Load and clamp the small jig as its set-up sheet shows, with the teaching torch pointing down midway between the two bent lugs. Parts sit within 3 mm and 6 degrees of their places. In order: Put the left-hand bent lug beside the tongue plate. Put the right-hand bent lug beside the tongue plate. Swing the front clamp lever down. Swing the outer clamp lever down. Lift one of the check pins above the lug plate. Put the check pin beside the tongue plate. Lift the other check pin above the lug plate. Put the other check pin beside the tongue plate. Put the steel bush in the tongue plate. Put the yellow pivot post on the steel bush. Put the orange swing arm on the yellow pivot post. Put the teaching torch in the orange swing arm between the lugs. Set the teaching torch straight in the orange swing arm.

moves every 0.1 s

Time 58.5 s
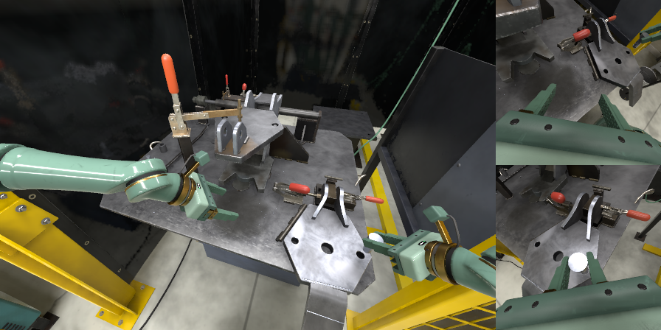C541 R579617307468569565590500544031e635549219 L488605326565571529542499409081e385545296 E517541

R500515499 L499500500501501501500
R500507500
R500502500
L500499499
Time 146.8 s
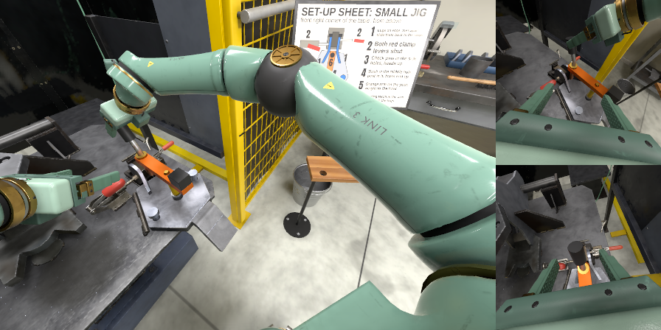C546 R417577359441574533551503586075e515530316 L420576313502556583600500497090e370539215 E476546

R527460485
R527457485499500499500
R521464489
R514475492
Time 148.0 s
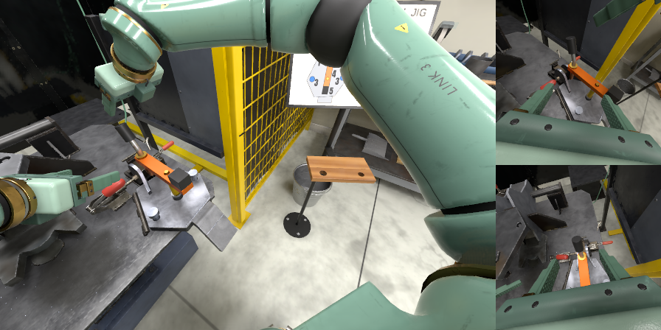C546 R428558353441574532551503586075e530513319 L420576313502556583600500497090e370539215 E476546

hold
hold
hold
hold
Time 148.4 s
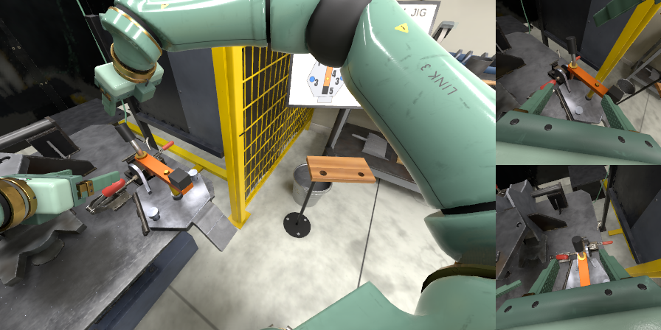C546 R428558353441574532551503586075e530513319 L420576313502556583600500497090e370539215 E476546

done
